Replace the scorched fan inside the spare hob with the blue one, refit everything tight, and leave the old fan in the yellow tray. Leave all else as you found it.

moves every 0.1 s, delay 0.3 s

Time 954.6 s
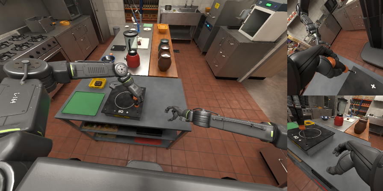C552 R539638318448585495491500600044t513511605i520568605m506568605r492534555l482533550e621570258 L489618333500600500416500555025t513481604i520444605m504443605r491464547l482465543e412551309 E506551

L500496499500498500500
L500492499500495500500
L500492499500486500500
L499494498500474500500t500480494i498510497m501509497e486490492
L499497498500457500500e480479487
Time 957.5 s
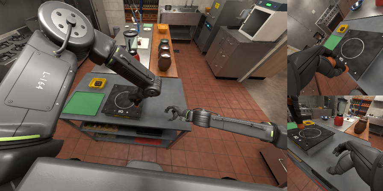C552 R539638318448585495491500600044t513511605i520568605m506568605r492534555l482533550e621570259 L490616332500600501591500459025t514481604i520444605m505443606r491464547l482465543e456523312 E506551

L497500498e503496498
L497501498e506494497
L497502498e507495497
L498503498e507498498
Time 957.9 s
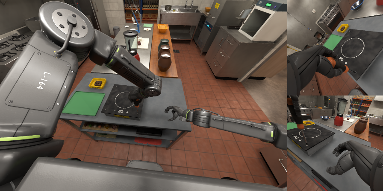C552 R539638318448585495491500600044t513511605i520568605m506568605r492534555l482533550e621570259 L490616332500600500591500459025t513481604i520444605m505442606r491464547l482465543e456523312 E506552

L499504499500501500500t500481494
L499504499500504500500
L499503499500510500500
L498502499500521500500
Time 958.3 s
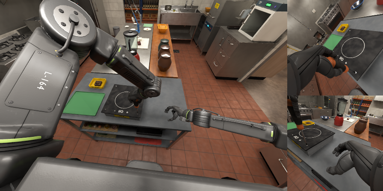C552 R539638318448585495491500600044t513511605i520568605m506568605r492534555l482533550e621570259 L489617332500600500591500459025t513481604i520444605m505442606r491464547l482465543e458521311 E506551

L498501500500532500500e487495500
L498500501500544500500e477494500
L499500501499553500500e460504504
L499500500499559500500e445512505
